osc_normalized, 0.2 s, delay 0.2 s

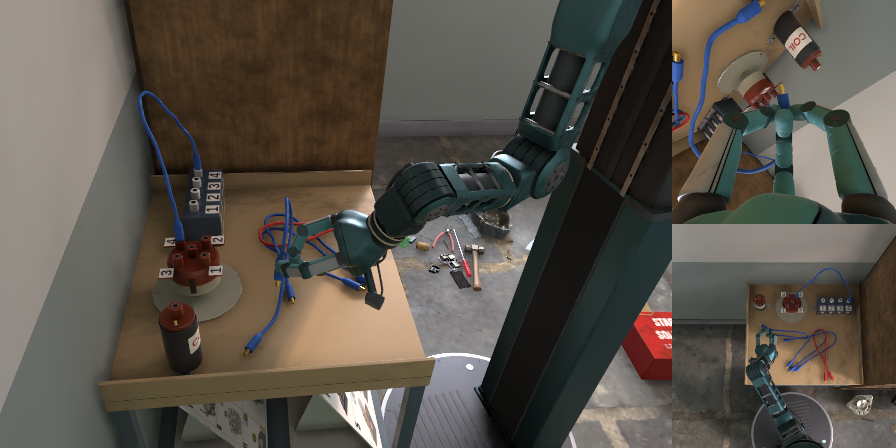R 530 34 152, 88 -26 -38, 44 17 88, 9, tips 0 -11 153, 12 7 150, 12 -7 130. Base. Camera 659 632 705, -26 -74 -62, -96 29 5

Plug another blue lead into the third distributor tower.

[-0.022, 0.002, 0.078, -0.276, 0.083, 0.105, 0.88, 0.000, 0.000, 0.000, 0.000, 0.000, 0.000, 0.000, 0.000, 0.000, 0.000, 0.000, 0.000]
